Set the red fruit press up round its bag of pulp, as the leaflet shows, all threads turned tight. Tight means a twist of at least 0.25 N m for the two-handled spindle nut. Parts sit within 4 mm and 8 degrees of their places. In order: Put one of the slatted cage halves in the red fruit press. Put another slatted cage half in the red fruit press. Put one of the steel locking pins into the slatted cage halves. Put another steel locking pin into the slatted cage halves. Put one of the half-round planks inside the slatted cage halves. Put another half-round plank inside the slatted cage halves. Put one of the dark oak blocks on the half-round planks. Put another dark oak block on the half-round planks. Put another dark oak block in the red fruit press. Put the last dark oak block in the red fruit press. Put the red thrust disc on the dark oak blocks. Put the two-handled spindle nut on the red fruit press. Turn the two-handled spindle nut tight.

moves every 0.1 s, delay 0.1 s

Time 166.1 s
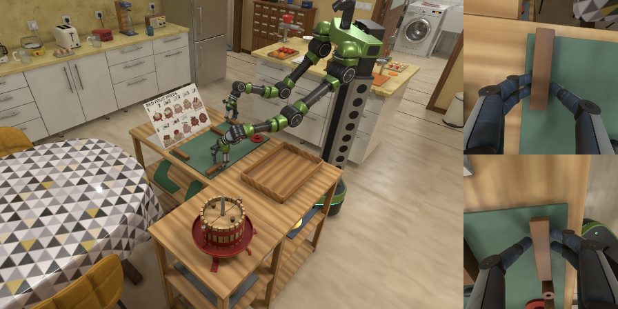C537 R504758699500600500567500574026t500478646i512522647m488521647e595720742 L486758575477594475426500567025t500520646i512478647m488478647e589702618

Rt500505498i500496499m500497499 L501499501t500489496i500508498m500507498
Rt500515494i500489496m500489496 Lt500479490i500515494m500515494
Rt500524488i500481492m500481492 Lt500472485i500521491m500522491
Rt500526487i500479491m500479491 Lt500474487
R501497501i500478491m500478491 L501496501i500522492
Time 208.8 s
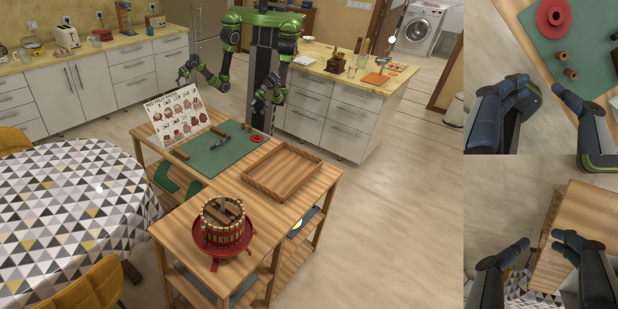C537 R406735781484598492592512463033t500474645i512525646m488524646e481743814 L544735692491598485402488482033t500526645i512475647m488475646e588743760

B483438501
B484440501
B485443500
B486447501
B487451501
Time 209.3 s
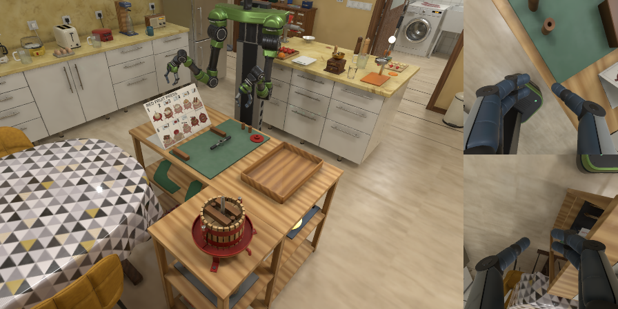C537 R382735802484598492592512464033t500474645i512524646m488524646e457743836 L520735714491598485402488482033t500526645i512475647m488475646e565743782

B488455501
B489459500
B490463500
B491467500
B492472500
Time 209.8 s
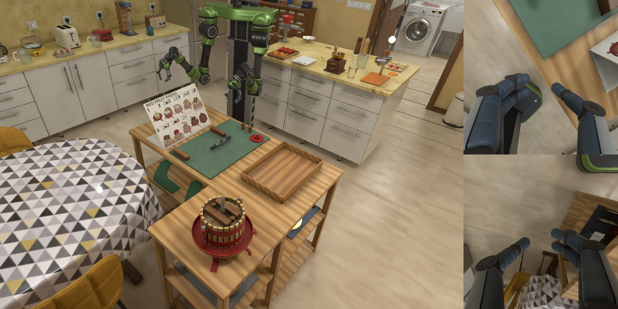C537 R366735817484598492592512464033t500474645i512525646m488524646e441743851 L504735729491598485402488481033t500526645i512475647m488475646e548743797

B494478500
B495483500
B497487500
B498492501
hold
